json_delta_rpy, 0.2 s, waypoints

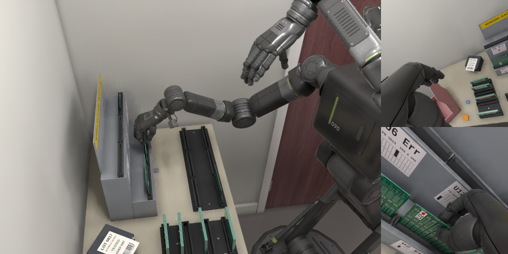R 591 -432 983, 6 -8 -99, 96 -26 8, 0, tips 15 41 124, 23 53 125, 7 52 125, -10 42 56, -22 41 51. L 364 -71 1452, 0 0 -100, -100 0 0, 96, tips 15 12 123, 21 -106 124, 4 -106 125, -13 -107 122, -28 -104 102. Base. Camera 862 552 1960, -32 -67 -67, -91 42 0

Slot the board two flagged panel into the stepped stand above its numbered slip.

{"right": {"position": {"x": -1.8, "y": -4.4, "z": -5.2}, "rotation": {"roll": 2.8, "pitch": -0.9, "yaw": 0.0}, "thumb": {"thumb_x": 2.0, "thumb_y": 15.2, "thumb_z": -6.2}, "index": {"index_x": -1.6, "index_y": -6.8, "index_z": -2.8}, "middle": {"middle_x": -0.6, "middle_y": -8.5, "middle_z": -4.6}, "ring": {"ring_x": -0.5, "ring_y": -0.5, "ring_z": 0.7}, "little": {"little_x": 0.4, "little_y": 0.0, "little_z": -0.1}}, "left": {"position": {"x": 0.0, "y": -0.1, "z": 0.0}, "rotation": {"roll": 0.1, "pitch": 0.0, "yaw": 0.0}}, "base": {"forward": 0.1, "left": 0.0, "turn_left": 0.0}}
